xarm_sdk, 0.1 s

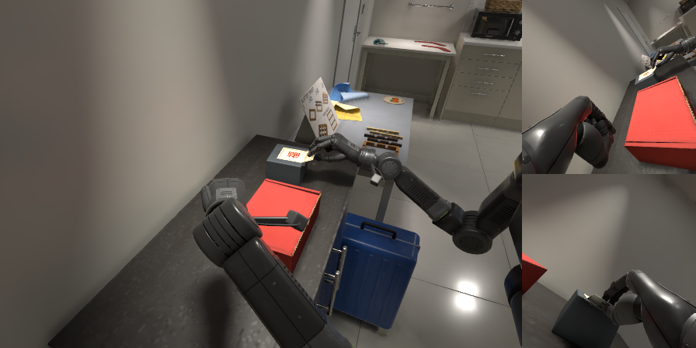R 555 -287 89, 88 6 -47, 47 3 88, 0, tips 15 43 124, 23 54 125, 6 54 124, -9 41 58, -21 40 53. L 609 145 161, 24 -41 -88, -44 77 -47, 0, tips 21 -44 80, 17 -48 125, 7 -44 75, -10 -40 66, -22 -39 60. Base. Camera 368 601 587, 31 -78 -54, -92 -38 2
right.set_servo_cartesian([554.6, -287.2, 88.5, 118.2, -0.1, 93.9])
right.set_gripper_position(0)
right.move_thumb(14.9, 42.9, 123.5)
right.move_index(23.3, 53.6, 125.2)
right.move_middle(5.7, 53.7, 124.5)
right.move_ring(-9.4, 41.1, 57.8)
right.move_little(-21.3, 40.4, 52.6)
left.set_servo_cartesian([608.7, 144.7, 161.4, -151.9, 0.1, -150.1])
left.set_gripper_position(0)
left.move_thumb(21.2, -44.3, 80.3)
left.move_index(17.1, -48.3, 124.7)
left.move_middle(6.5, -43.7, 74.6)
left.move_ring(-9.8, -40.1, 66.1)
left.move_little(-22.1, -38.7, 59.8)
base.move(0.0, 0.0, 0.0)

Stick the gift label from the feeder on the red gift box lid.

right.set_servo_cartesian([559.0, -286.8, 106.4, 118.1, -0.1, 93.8])
right.set_gripper_position(1)
right.move_thumb(16.9, 56.9, 118.5)
right.move_index(21.4, 45.0, 121.8)
right.move_middle(5.4, 46.5, 121.0)
right.move_ring(-10.4, 42.1, 55.8)
right.move_little(-21.4, 41.4, 51.6)
left.set_servo_cartesian([609.0, 144.8, 161.4, -151.9, 0.1, -150.1])
left.move_thumb(21.3, -44.5, 79.9)
left.move_index(17.1, -48.0, 124.8)
left.move_middle(6.6, -43.7, 74.5)
left.move_ring(-10.0, -40.6, 66.5)
left.move_little(-22.4, -38.6, 59.3)
base.move(-0.1, 0.0, 0.0)
